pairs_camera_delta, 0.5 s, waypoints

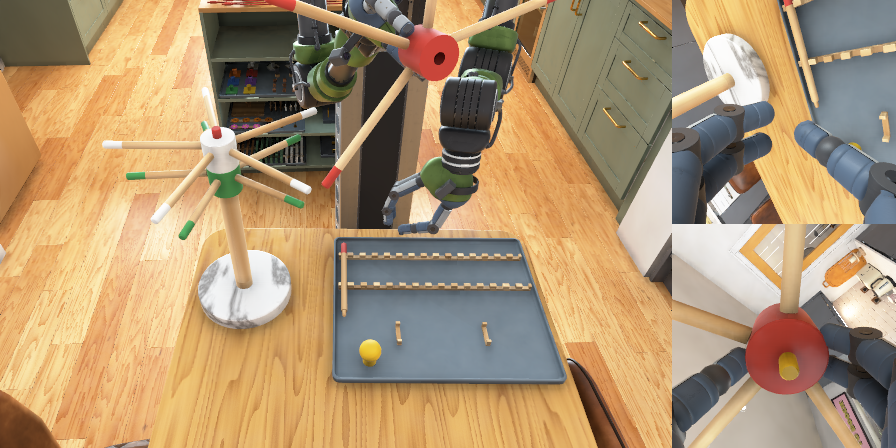R 96 -214 619, 38 60 -70, 58 44 69, 42, tips 0 -29 144, 12 30 147, -12 30 147. L 109 -5 898, -61 56 56, 72 69 11, 13, tips 0 16 146, 12 -15 147, -12 -15 147. Base. Camera 1762, 0 -72 -69

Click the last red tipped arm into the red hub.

R: position x=-1 y=+0 z=+0 rotation rx=-2.6 ry=-3.6 rz=+3.5 grip=-15 thumb thumb_x=+0 thumb_y=+30 thumb_z=-12 index index_x=+0 index_y=-26 index_z=-9 middle middle_x=+0 middle_y=-26 middle_z=-8 | L: position x=-83 y=+67 z=+100 rotation rx=+9.7 ry=-0.6 rz=-26.1 grip=-1 thumb thumb_x=+0 thumb_y=-1 thumb_z=+0 index index_x=+0 index_y=+0 index_z=+0 middle middle_x=+0 middle_y=+0 middle_z=+0 | base forward=+0 left=+0 turn_left=+0.0
